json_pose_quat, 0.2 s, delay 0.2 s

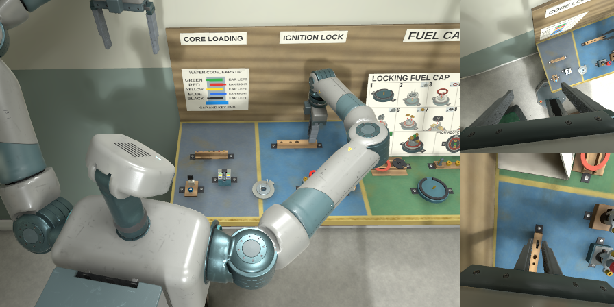R 737 -367 53, 0 0 -100, -98 -19 0, 25. L 560 173 501, 0 0 -100, 0 -100 0, 128. Base. Camera -317 -287 1133, 64 14 -75, 19 -98 -2
{"right": {"position": [0.737, -0.367, 0.053], "rotation": [0.000, -0.770, 0.638, 0.001], "gripper": 0.025}, "left": {"position": [0.560, 0.173, 0.501], "rotation": [0.000, -1.000, 0.000, 0.001], "gripper": 0.128}, "base": [0.000, 0.000, 0.000]}

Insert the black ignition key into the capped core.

{"right": {"position": [0.736, -0.367, 0.053], "gripper": 0.000}, "left": {"position": [0.560, 0.174, 0.501]}}
